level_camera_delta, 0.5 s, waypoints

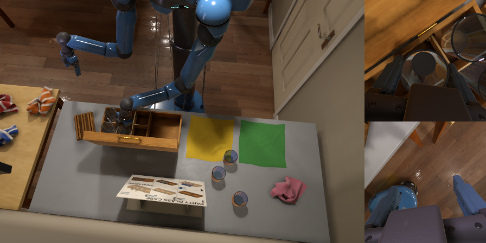R -675 1254 879, -16 97 -18, -75 0 66, 93. L -352 1337 516, -29 92 -25, -65 1 76, 75. Base. Camera 2255, 0 92 39, 100 0 0

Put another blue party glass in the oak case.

R500500500 L500506500500500500490 B500500500
